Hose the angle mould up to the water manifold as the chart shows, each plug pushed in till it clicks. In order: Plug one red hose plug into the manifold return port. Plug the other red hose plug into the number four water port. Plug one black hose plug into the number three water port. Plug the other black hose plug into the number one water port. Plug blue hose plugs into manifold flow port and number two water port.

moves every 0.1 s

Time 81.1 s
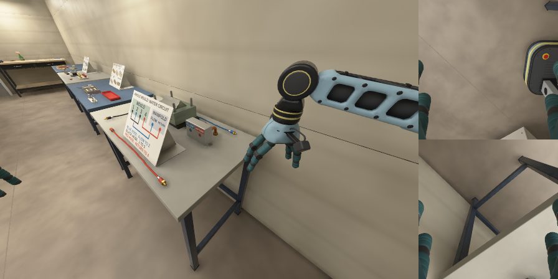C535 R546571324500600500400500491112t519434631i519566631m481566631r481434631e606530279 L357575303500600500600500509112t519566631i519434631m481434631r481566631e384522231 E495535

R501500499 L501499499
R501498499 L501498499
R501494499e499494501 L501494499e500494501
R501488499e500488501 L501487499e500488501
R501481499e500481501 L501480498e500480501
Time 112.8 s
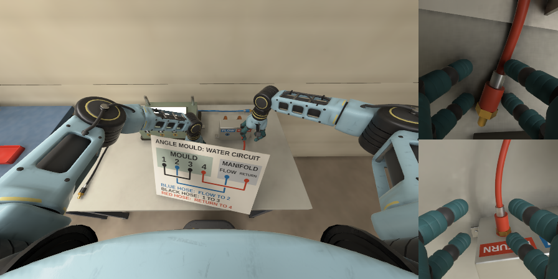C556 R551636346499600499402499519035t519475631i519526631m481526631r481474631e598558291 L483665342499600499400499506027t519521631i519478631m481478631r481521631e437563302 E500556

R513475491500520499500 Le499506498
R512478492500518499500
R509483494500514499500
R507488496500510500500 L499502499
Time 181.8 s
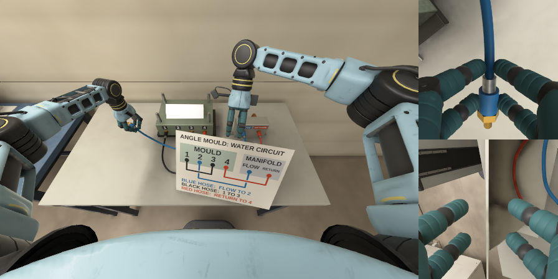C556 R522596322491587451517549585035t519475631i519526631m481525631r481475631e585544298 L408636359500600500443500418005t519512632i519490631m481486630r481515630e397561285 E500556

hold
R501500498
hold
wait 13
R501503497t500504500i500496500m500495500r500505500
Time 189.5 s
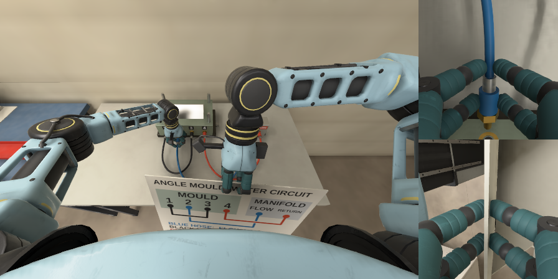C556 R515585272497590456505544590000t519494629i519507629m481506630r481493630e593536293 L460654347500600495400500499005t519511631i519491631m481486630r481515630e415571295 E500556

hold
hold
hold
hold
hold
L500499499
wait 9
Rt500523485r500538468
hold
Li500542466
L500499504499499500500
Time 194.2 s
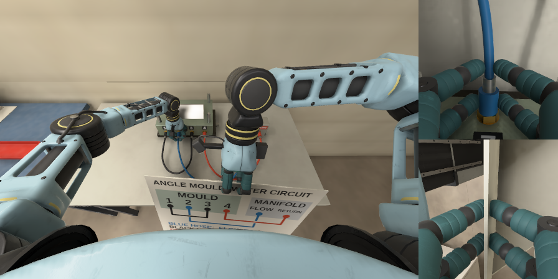C556 R515585272497590456505544590000t519494629i519506629m481506630r481494630e593536293 L460653356500600493400500497009t519513630i519489630m481484629r481516630e424571298 E500556

Lt500516501i500483500m500488502r500511501
R500499500 L501496498t500511501m500489502r500511501
R500499507501500500500 L500490496t500504501i500494501m500495501r500505501
R500499515502499500500 L499481494i500499500m500499500r500501500
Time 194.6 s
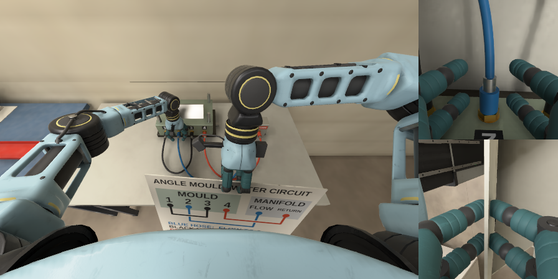C556 R515585273497590456505544590000t519494629i519506629m481506630r481494630e593536293 L460652356500600493400500497037t519526631i519474631m481474631r481526631e423570298 E500556

R499499527503499500500 L491468490501499500500t500499500
R498500537505498499500 L481458488502498500500m500501500
R498500545506498499500 L466455487503497500500
R497500549507498499500 L454456488504496500500
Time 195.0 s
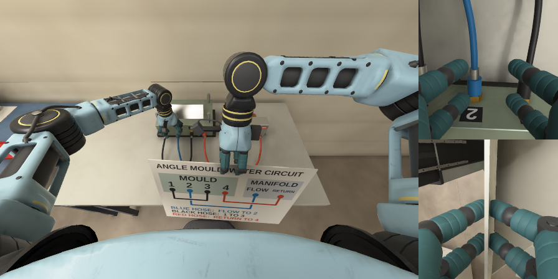C556 R514585285498592461503539592000t519494629i519506629m481506630r481494630e591536294 L454639352500600496400500495035t519525631i519475631m481474631r481526631e412564295 E500556

R498500551507498500500e488497505 L444461490504495500500e453478476
R498500552508498500500 L438466492503494500500e458480474
R498501552508498500500 L434472495502493500500
R499504550507498499500 L433476498501492500500
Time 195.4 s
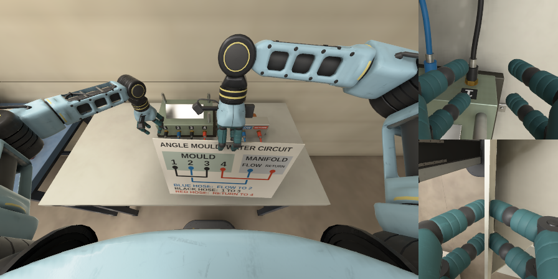C556 R514586303499595467501533595000t519494629i519506629m481506630r481494630e587535296 L434628351501600500401501488035t519525631i519475631m481475631r481526631e397558286 E500556

R499509542506498499500 L435480500500492500500
R500513534 L440484500500493501500
R501516524503499500500 L452488500500494501500
R501515516 L466491500
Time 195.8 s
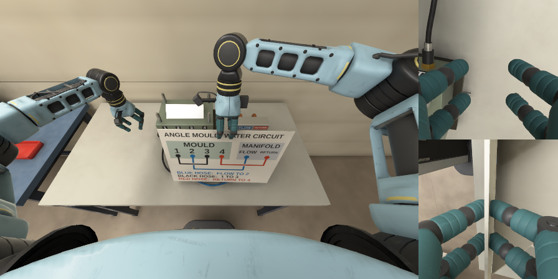C556 R514590314500596471500529596000t519494629i519506629m481506630r481494630e584537298 L415623351501600500402501480035t519525631i519475631m481475631r481526631e391556279 E500556

R502510508 L481495499
Rt500523486m500460465r500538467
R501501500
hold
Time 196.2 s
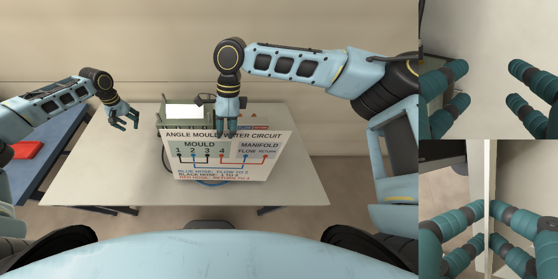C556 R513592316500596472500528596000t519494630i519506629m481506630r481494630e583539298 L411623351500600500402500479035t519525631i519475631m481475631r481526631e389555278 E500556

R501499498501500500500 L501499499
R501499498
hold
hold
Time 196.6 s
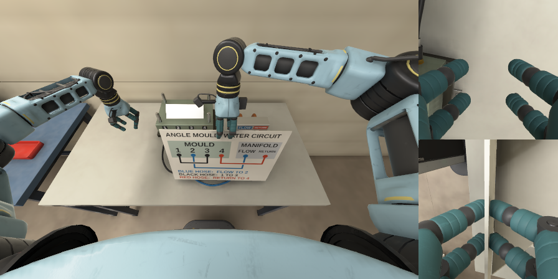C556 R513592316500596472500528596000t519494630i519506629m481506630r481494630e583538298 L411623351500600500402500479035t519525631i519475631m481475631r481526631e389555278 E500556

hold
hold
L502498499
hold
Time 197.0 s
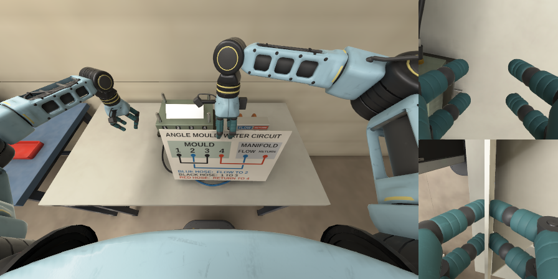C556 R513592316500596472500528596000t519494630i519506629m481506630r481494630e583538298 L411622351500600500402500479035t519525631i519475631m481475631r481526631e389555278 E500556

hold
R501502499499500500500
R501506500498500500500
R501510500497499500500
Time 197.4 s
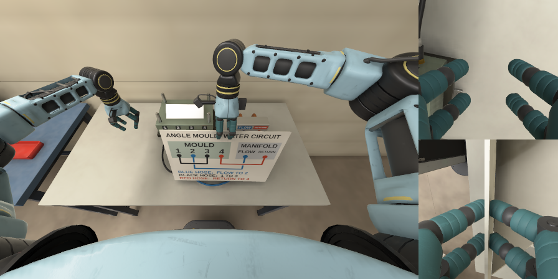C556 R513594316501596471500529596000t519494630i519506629m481506630r481494630e583539299 L412622351500600500402500479035t519525631i519475631m481475631r481526631e389555278 E500556

R501511500
R501511499498499501500
R501509499498499501500
R501506499498500500500
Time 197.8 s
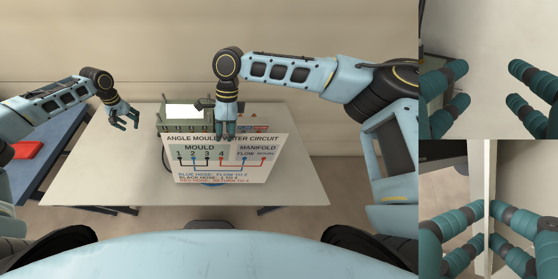C556 R513597316500595468499532595000t519494630i519506629m481505630r481493630e582541299 L412622351500600500402500479035t519525631i519475631m481475631r481526631e390555278 E500556

R501503499499500500500
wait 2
Rm500461466
hold
R502499499
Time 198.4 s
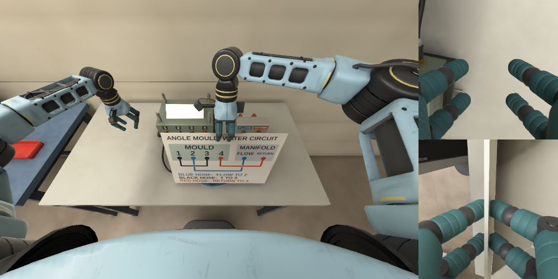C556 R513597316500595468499532595000t519494630i519506629m481505630r481493630e582542300 L412622352500600500402500479035t519525631i519475631m481475631r481526631e390555279 E500556

hold
hold
hold
R501499499
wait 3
Rm500462466r500537467
Rt500522486r500537466
Ri500467474
hold
Rt500521486i500468474m500464466r500536466
R502500498t500513492i500479486m500475482r500525482
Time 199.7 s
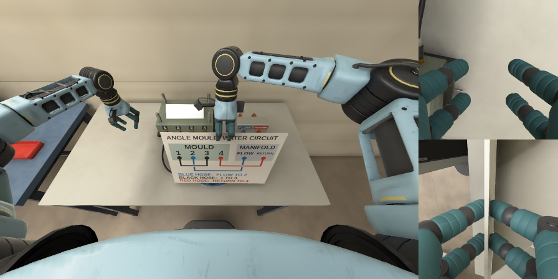C556 R513597317500595468499532595000t519494629i519506628m481505630r481493630e581542299 L412622351500600500402500479035t519525631i519475631m481475631r481526631e390555278 E500556

R502502497t500501499i500498498m500497498r500503498
R502504497t500497500i500504500m500504500r500496500
Rt500495500i500506500m500506500r500495500
Rt500491501i500509501m500511501r500491501
